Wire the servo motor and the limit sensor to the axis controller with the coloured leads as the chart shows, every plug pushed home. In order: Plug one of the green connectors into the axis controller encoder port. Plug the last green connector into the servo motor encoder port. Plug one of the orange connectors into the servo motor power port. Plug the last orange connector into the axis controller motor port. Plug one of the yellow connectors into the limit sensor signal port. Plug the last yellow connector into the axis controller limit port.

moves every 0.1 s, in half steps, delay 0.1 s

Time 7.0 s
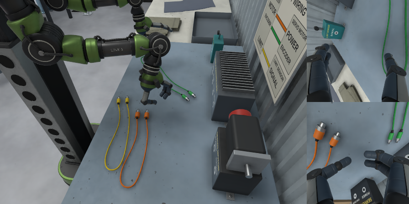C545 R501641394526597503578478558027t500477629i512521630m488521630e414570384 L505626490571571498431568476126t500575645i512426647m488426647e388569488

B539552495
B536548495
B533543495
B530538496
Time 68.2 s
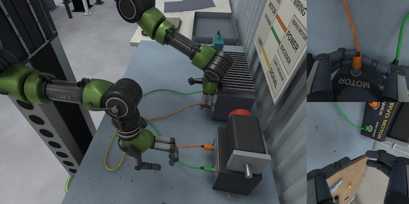C545 R502628315567571477574434511033t500475630i512525631m488525630e393568350 L545652392491599488521513597010t500514627i512490630m488484630e480558425

L513500498
L515498497
L518498496
L523498497
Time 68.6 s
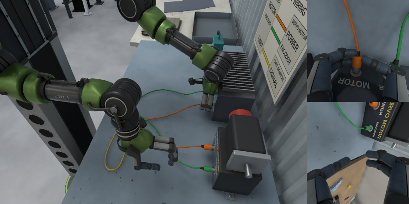C545 R501627315567571477574433511033t500475630i512525631m488525630e394568350 L545652392491599488521514597010t500514627i512490630m488484630e482557424

L525498496
L528498495
L502500501500500500500
L502498501
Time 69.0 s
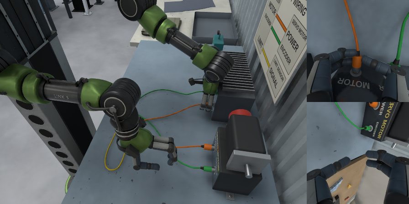C545 R501627315567571477574433511033t500475630i512525631m488525630e394568350 L546652392491599488521514597010t500514627i512490631m488484630e483556424

hold
hold
hold
hold
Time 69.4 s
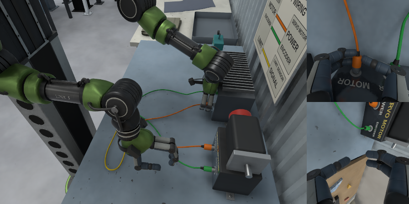C545 R502628315567571477574434511033t500475630i512525631m488525630e394569350 L546652392491599488522514597010t500514626i512490631m488484630e481557424

L500496500
L496496500
L495498502498500499500
hold
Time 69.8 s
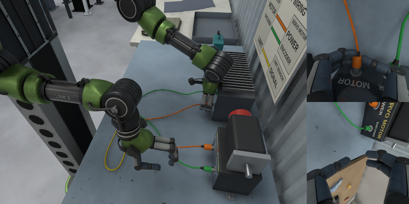C545 R502628315567571477574434511033t500475630i512525631m488525630e394569350 L545652392491599488521514597010t500514627i512490631m488484630e481558425

hold
hold
hold
hold
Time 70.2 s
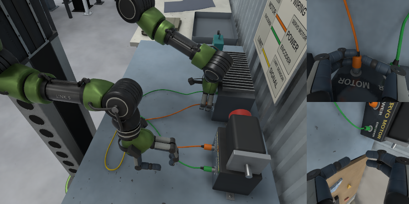C545 R502628315567571477574434511033t500475630i512525631m488525630e394568350 L545652392491599487522514597010t500514627i512490630m488484630e480558425

L496498503501500498500
L497496501500500496500
L497492501
L497490501498500495500
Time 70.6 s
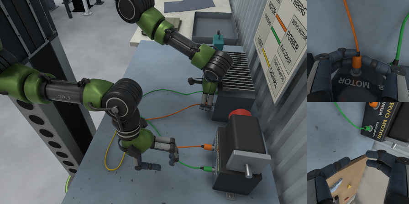C545 R502628315567571477574434511033t500475630i512525631m488525630e394568350 L545651392493599488522514597010t500514627i512490630m488484630e479559426

L497490501498500495500
L499490502498500495500
L499492502498500495500
hold
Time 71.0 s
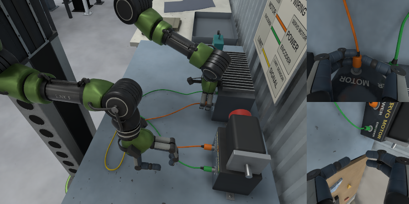C545 R502628315567571477574434511033t500475630i512525631m488525630e393568350 L545651392494599487522514597011t500515627i512490630m488484631e478560427

hold
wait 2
L500496500
L504496500
L508498498
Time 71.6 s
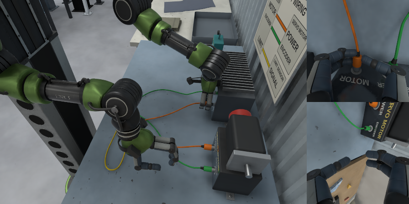C545 R502628315567571477574434511033t500475630i512525631m488525630e394568350 L545650392495599487522514597011t500515627i512490630m488484631e477560427

L513496498
L515496497
L518494496
L521494496
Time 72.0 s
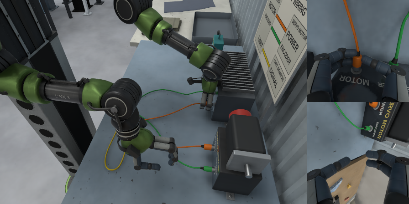C545 R501627315567571477574434511033t500475630i512525631m488525630e394568350 L546651392495599487522514597011t500515627i512490630m488484631e478560426

L524494495
L525494496
L523494497
L526494494
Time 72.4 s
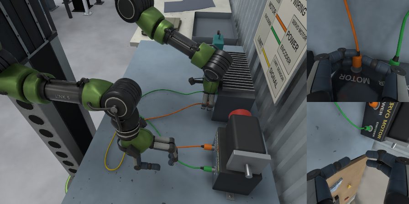C545 R501627315567571477574433511033t500475630i512525631m488525630e394568350 L547651392495599487522514597011t500515627i512490630m488484631e480558425

L500498500500500500500
hold
L500498500500500500500
hold
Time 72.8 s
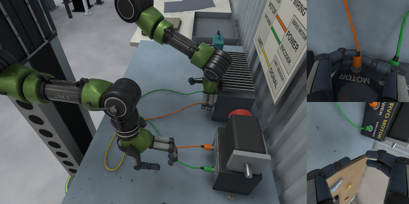C545 R501627315567571477574433511033t500475630i512525631m488525630e394569350 L547651392495599487522513597011t500515627i512490630m488484631e480558425

L502498501
hold
L500496500499500497500
L496496503
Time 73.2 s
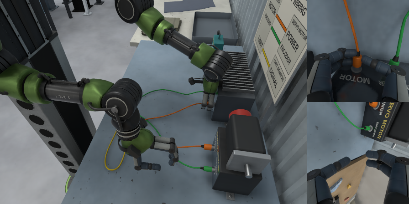C545 R501628315567571477574434511033t500475630i512525631m488525630e394568350 L547651392495599487522513597011t500515627i512490630m488484631e479559426

L494496503
hold
hold
hold
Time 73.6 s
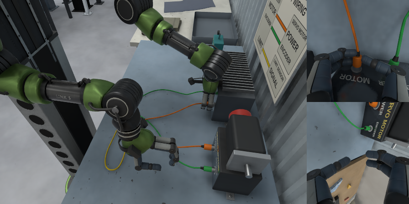C545 R502628315567571477574434511033t500475630i512525631m488525630e394568350 L547650392496599487522513597011t500515627i512490630m488484631e478560426

hold
L497498501
hold
hold
hold
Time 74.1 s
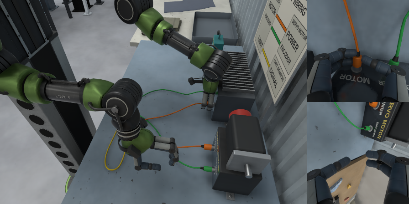C545 R502628315567571477574434511033t500475630i512525631m488525630e393568350 L547651392496599487522513597011t500515627i512490630m488484631e478559426

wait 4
Lm500513493
Lt500492495i500506496m500509495
Lt500501500i500495499m500500498
Lt500509502i500488500m500493499
Lt500511503i500487501m500492500
Lt500510502i500489501m500492500
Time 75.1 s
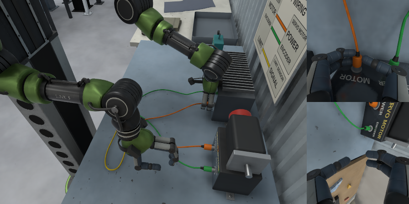C545 R502628315567571477574434511033t500475630i512525631m488525630e393568350 L546650392496599487522513597021t500520628i512483630m488480630e478559426

Lt500504501i500495501m500496500
Lm500499500
L499496502
L484478505
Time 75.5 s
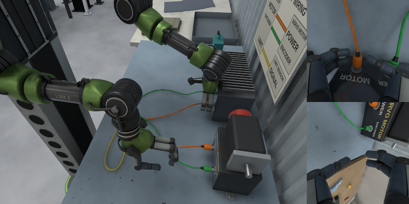C545 R502628315567571477574434511033t500475630i512525631m488525630e394568350 L546650392496599487522513597033t500526630i512476631m488475631e478560426

L463458509498498499500
L432448515495492493500
L406450520489482482500
L392460524479470472500
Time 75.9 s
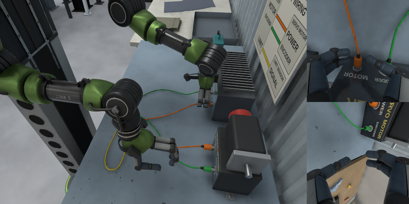C545 R502628315567571477574434511033t500475630i512525631m488525630e394568350 L539644393500599485519515597033t500526630i512476631m488476631e466566433

L391470526469458464500t500497500i500503500m500503500
L395476524460448461500t500497498i500503499m500502499
L399478524453444462500t500498500i500502500m500502500
L400478522445442467500t500496498i500503499m500503499
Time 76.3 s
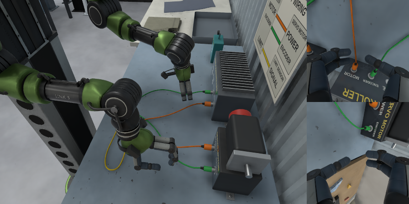C545 R501628315567571477574434511033t500475630i512525631m488525630e394568350 L523640396525592471500530595028t500523629i512478630m488477630e442572450

L399478524440442473500t500499501i500501500m500501500
L392474524435442484500
L387472526434442495500t500501501
L382474526438442513500
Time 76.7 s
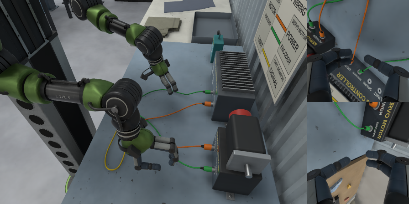C545 R502628315567571477574434511033t500475630i512525631m488525630e394569350 L510637399545578456480557580026t500522629i512479630m488479630e426570463

L381480525442444529500
L383494524454446545500
L387506521465450558500
L395518519481452567500
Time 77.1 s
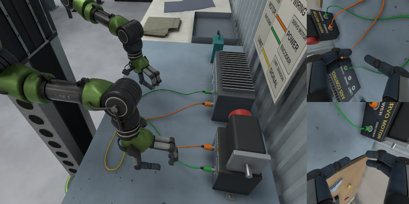C545 R501627315567571477574434511033t500475630i512525631m488525630e394569350 L489634403548572449445570546026t500522629i512479630m488479630e409563479

L402522516492452571500
L408522513507452573500
L413520513518454570500
L418518511529454567500
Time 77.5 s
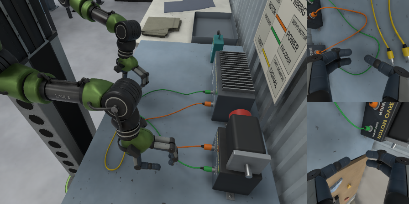C545 R501627315567571477574434511033t500475630i512525631m488525630e394569350 L474638406531586459414543526026t500522629i512479630m488479630e408563479

L421518510538454563500
L429516508543454554500
L434512507544458543500
L438512509541464532500
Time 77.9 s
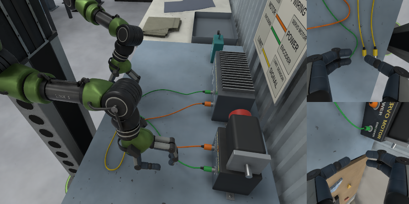C545 R501627315567571477574434511033t500475630i512525631m488525630e394569350 L462640408510598484401511507026t500522629i512479630m488479630e416565477

L438514509533472523500
L445518508522482514500
L454522508
L469520506
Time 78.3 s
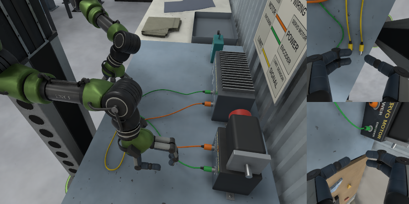C545 R502628315567571477574434511033t500475630i512525631m488525630e394569350 L453643409501600499400501496026t500522629i512479630m488479630e420566478

L482514504
hold
hold
hold
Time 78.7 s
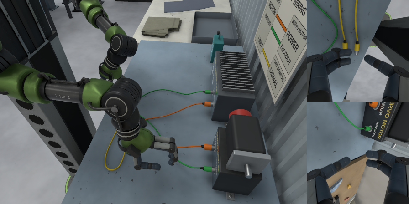C545 R502628315567571477574434511033t500475630i512525631m488525630e394569350 L450645410500600499400500495026t500522629i512479630m488479630e421566479

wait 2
L499528497502500485500
L501556494502500471500
L501574494503500463500
L500574496502500464500
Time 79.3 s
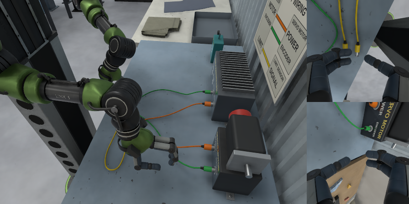C545 R501627315567571477574434511033t500475630i512525631m488525630e394569350 L451648409506600500400506495026t500522629i512479630m488479630e422566480

L499564497501500473500
L498552499
L498536499
hold
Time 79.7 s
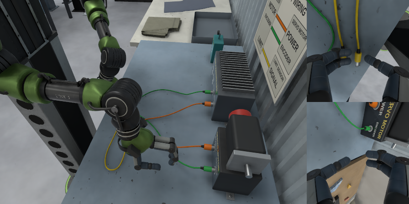C545 R502627315567571477574434511033t500475630i512525631m488525630e394569350 L451659409522598502403522496026t500522629i512479630m488479630e428566482

hold
hold
Lt500503502
Lt500499502i500504500m500504500
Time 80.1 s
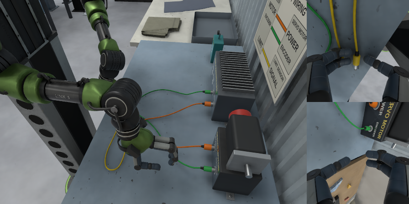C545 R501627315567571477574434511033t500475630i512525631m488525630e394568350 L451661409522597502403523496024t500520628i512479630m488479630e428566482

Lt500498502i500505500
Lt500497502m500504500
L501504503t500497501i500505500m500504500
Lt500497501i500505500m500504500
Lt500497501i500505500m500504500
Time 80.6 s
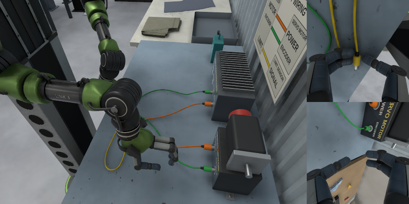C545 R501628315567571477574434511033t500475630i512525631m488525630e394569350 L451661408523597502403523496015t500516628i512484630m488483630e428566482

Lt500500501i500505500m500500501
Lt500503501i500505500m500499500
Lt500498500i500502499m500503499
Lt500492496i500506496m500508496
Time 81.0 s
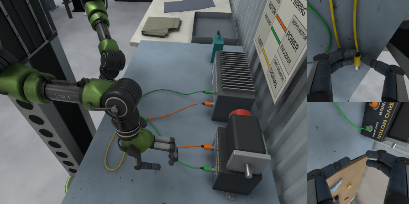C545 R501627315567571477574434511033t500475630i512525631m488525630e394569350 L451661409523597502403523496010t500514628i512489631m488484631e428566482

L499502502t500486492i500510494m500512494
Lt500486491i500511493m500513493
hold
L499490502
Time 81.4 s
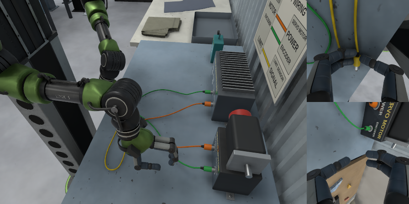C545 R501628315567571477574434511033t500475630i512525631m488525630e394569350 L451661409523597502403523496007t500511627i512489630m488486630e428566482

L499480502t500488493
L500460500
L498448499
L498454499
